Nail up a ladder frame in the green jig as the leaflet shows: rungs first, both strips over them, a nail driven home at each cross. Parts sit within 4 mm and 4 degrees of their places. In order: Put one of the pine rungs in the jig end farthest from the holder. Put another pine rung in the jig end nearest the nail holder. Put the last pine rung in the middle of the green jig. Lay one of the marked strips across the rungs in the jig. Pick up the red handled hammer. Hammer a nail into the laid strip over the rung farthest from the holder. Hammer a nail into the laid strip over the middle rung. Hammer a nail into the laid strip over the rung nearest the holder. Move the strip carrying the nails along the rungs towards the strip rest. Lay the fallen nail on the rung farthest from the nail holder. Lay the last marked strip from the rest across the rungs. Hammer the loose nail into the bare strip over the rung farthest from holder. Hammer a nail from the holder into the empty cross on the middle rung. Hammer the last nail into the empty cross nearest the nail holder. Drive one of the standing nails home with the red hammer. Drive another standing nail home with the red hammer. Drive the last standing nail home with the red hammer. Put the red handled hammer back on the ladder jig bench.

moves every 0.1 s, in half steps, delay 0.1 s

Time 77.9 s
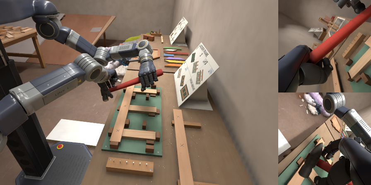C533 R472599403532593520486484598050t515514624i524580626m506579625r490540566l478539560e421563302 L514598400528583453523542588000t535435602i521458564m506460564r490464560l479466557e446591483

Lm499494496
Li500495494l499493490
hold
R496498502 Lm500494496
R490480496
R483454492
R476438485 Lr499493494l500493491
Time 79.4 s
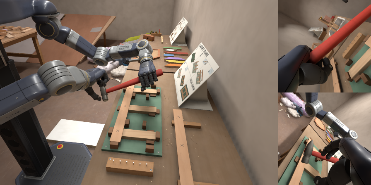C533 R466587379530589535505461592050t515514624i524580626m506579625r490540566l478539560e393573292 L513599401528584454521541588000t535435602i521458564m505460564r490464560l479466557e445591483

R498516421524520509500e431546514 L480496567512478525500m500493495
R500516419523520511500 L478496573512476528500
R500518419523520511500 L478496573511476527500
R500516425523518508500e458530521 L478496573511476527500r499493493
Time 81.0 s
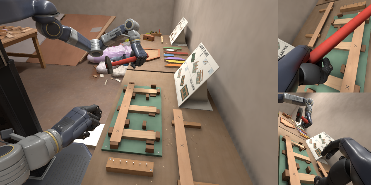C533 R466594343533575557538434565050t515514624i524580626m506579625r490540566l478539560e367591300 L496599465482598494439494579000t535435602i521458564m506460564r490464560l478466557e429587513

L480498573509476525500
L479498574509476525500l499493492e492474526
L479498574510476524500i500495493e487462534
L480498573510476524500e487456534
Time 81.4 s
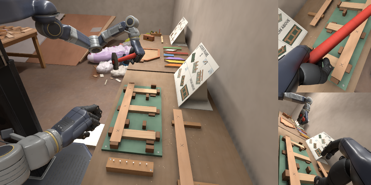C533 R466594343533575557538434565050t515514624i524580626m506579625r490540566l478539560e367591300 L491600482466594498428475565000t535435602i521458564m506460564r490464560l478466557e427582519

L480498573508476524500e485452533
L479500574508474524500e484446534
L479500574509474522500e485448530
L482498571508476521500e489450523
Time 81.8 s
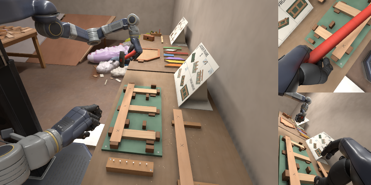C533 R465594343533575557538434565050t515514624i524580626m506579625r490540566l478539560e367591300 L487600498450587499423456547000t535435602i520458564m506460564r490464560l478466557e423572527

L480498567506478520500l499493491e492454517
L484498554505482515500
L490498537503488511500
L493498519
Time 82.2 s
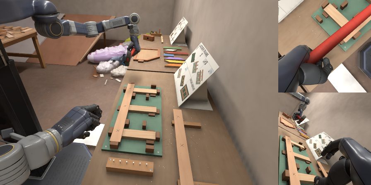C533 R466594343533575557538434565050t515514624i524580626m506579625r490540566l478539560e367590300 L483600513438579496424442529000t535435602i520458564m506460564r490464560l478466557e421563531

Li501495493
L497496500497500500500
Lr500492494
L499496499496500499500m499493495
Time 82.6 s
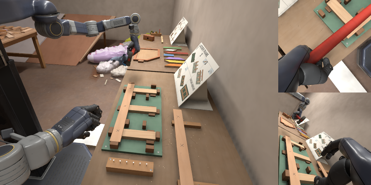C533 R466594343533575557538434565050t515514624i524580626m506579625r490540566l478539560e367590300 L482600516436577496425439526000t535435602i521458564m506460564r490464560l478466557e421562531

hold
Rt499498501i499503501m500496499
Rt499490501i497511501m499481489 Lr499493493
Rt500481501i495519500m499467470
Rt500478499i494519498m500472461
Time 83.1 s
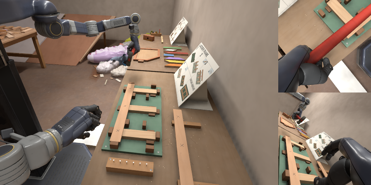C533 R466594343533575557538434565052t515511625i523584627m506571622r490540566l478539560e367590300 L482600516436577496425439526000t535435602i521458564m505460564r491463560l478466557e421562531

Rt501484498i495514497m501486465 Lm500493495
Rm501497480
Rt500497499i498502499
Rm500500497 Lr499493493
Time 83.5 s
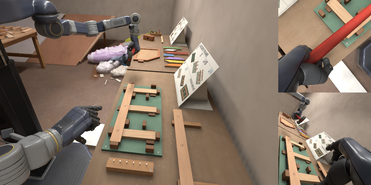C533 R466594343533575557538434565070t515489623i516604624m506544577r490540566l478539560e367590300 L482600516436577496425439526000t535435602i521458564m505460564r491464560l478466557e421562531

hold
R499504499496500496500t500514502i500492501 L500498497494500494500
R501510499490500490500t500517500i500488501 L503502494490500488500i500495493
R504516498484500485500t500514497i500490500 L505506491488500480500
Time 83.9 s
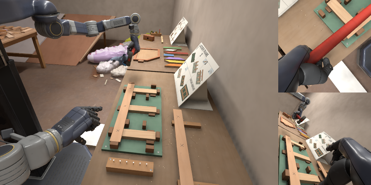C533 R466594343534575556537434566066t515491624i515601625m506544575r490540566l478539560e367591301 L483600515437578495424440527000t535435602i521458564m505460564r490464560l478466557e421562531

R506520500477500481500t500509492i500495498 L507508490487500476500
R506524500474500478500t501511484i500492488 L508506491485500478500m500493494
R507526498473500477500t501510486i501488482e494508506 L506504494488500483500
R508526500473500477500t500512491i501490485e492508506 L501500496491500489500i500496492
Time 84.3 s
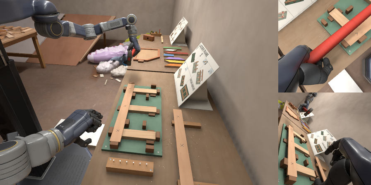C533 R468599343544578544529441576040t516510616i515586623m506544575r490540566l478539560e366593302 L485603513449586490417454531000t535435602i520458564m505460564r490464560l478466557e416568532

R508526500473502477500t500511497i501491493e490510510 L500498497
R507526498475502477500t501512499i501490499e490514513
R507528498475500477500i501488500e490516516
R507528498473500477500t501505500i502488500 Li501495493
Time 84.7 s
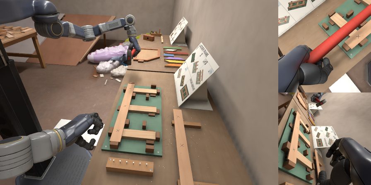C533 R471605342559576527520454587018t517525607i517572608m506544575r490540566l478539560e364595304 L486604513453588488415459532000t535435602i520458564m505460564r490464560l478466557e414570532

R507528498473500477500i501495500 Lr499493494
R507528498473500477500t500504500i501495500
R507528498474500478500t500502500i500499500 Lm501493495
R508528500474502478500t500498499i501495498m500500499r500500499l501500499
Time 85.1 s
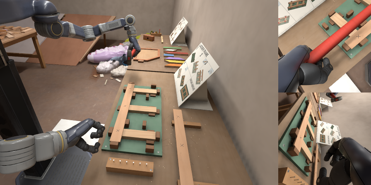C533 R473611341572569512513470595007t518531607i518562608m506544574r490540566l478539560e362599309 L486604513453588488415459531000t535435602i521458564m505460564r490464560l478466557e414570532

R508528497473502477500t500499500i500498500m501500500r500500501l501500500 Lm500493495
R508528497474500478500t500503500m500500501r500500501e486516523
R507528498475500479500m500500501e488514522
R504524498478500482500t500501499i500498499m499500500 Lr499493493
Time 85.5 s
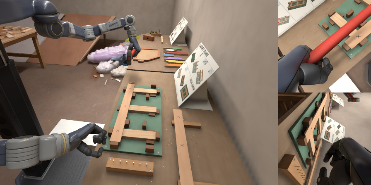C533 R476617340582557498510488599004t518532607i519559608m507543574r490540566l479539559e359604315 L486604513453588488415459531000t535435602i521458564m506460564r490464560l478466557e414570532

R504516498486500486500t501503498i501495498m500500497r500501498l500501498
R501508499491500492500t500500499i500499499m500500499r500501500l500501500
Rt500503499i500498499m500500499r500500499l500500499
R497500500t499500501i499503501m500500502r500500501l500499501
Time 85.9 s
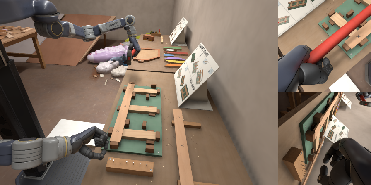C533 R478621340588547492510500600000t518535605i519556607m506543573r490541565l479540559e357606319 L486604513453588488415459531000t535435602i521458564m506460564r490464560l478466557e414570532

hold
Rl500500501
R501510499
R504528498 Ll500493492
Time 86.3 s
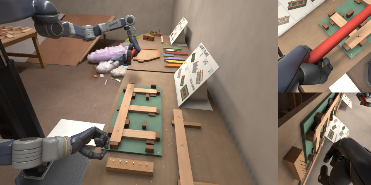C533 R478621340588547491510500600001t517535606i518558608m506543575r490540566l479539560e357606319 L486604513453588488415459531000t535435602i521458564m506460564r490464560l478466557e414570532

R506540497 Li500495493
R507544498
R507542498 Ll499493492
R504538498 Lm499493495
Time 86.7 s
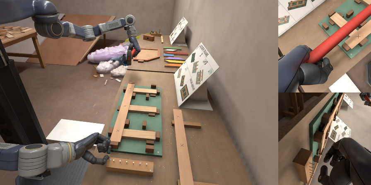C533 R480629340588547491510500600001t517535606i518558608m506543575r490541566l479539560e358609322 L486604513453588488415459531000t535435602i520458564m506460564r490464560l479466557e414570532

R501526499
R500510500
Lm500493495
hold
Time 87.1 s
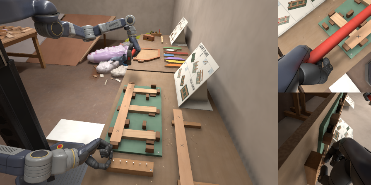C533 R481635340588547492510500600001t517535606i518558608m506543575r490541566l479539560e359611325 L486604513453588488415459531000t535435602i520458564m505460564r490464560l478466557e414570532

hold
Ll499493492
hold
R498498496
hold
R497500497
Li501495493
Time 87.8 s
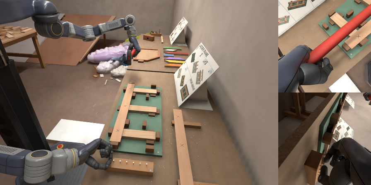C533 R481635339588547491510500600001t517535606i518558608m506543575r490541566l479539560e359610325 L486604513453588488415459531000t535435602i520458564m505460564r490464560l478466557e414570532

hold
hold
R506502500 Lr500493494
R511504500
R510502498 Lm500493495
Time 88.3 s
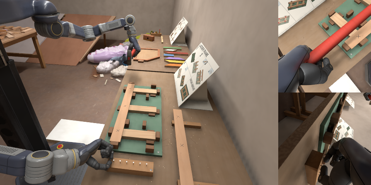C533 R482635339588547492510500600001t517535606i518558608m506543575r490541566l479539560e360611324 L486604513453588488415459531000t535435602i521458564m505460564r490464560l478466557e414570532

R504500498
R501500499 Lr499493493
Ll498493492
hold
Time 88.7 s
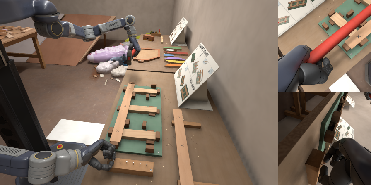C533 R483636339588547492510500600001t517535606i518558608m506543575r490541566l479539560e362611324 L486604513453588488415459531000t535435602i521458564m505460564r490464560l478466557e414570532

hold
Rt500505500i500495500 Lm501493495
hold
Ri501495500 Lm500493495l499493491
Rt500503500i500496500
Rt500499499i500499499m500500499
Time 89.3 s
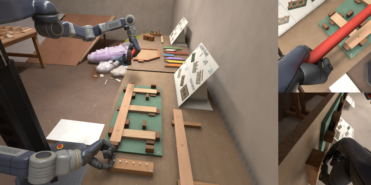C533 R483636339588547491510500600000t517539606i519554608m506543574r490541566l479539560e362611324 L486604513453588488415459531000t535435602i521458564m506460564r490464560l478466557e414570532

Rt501501498i501498498m500500498r500500498l500500498
Rt501502499i501497499m500500497r500500497
Rt501504498i501496498m500500497l501500497
Rt501506497i501495497m500500497r500500497
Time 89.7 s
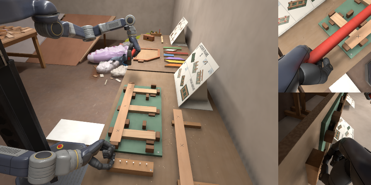C533 R483636339588547491510500600000t518539606i520552607m506543572r490541564l479539558e362611324 L486604513453588488415459531000t535435602i521458564m506460564r490464560l478466557e414570532

R497498500t500504498i500497498m500500497r500500497l501501497
R499492499m500500497r500500497 Ll499493491
R499488499i500496498m500500497r500500497l500500498
R499488499m500500497r500500497l500500498e503492489
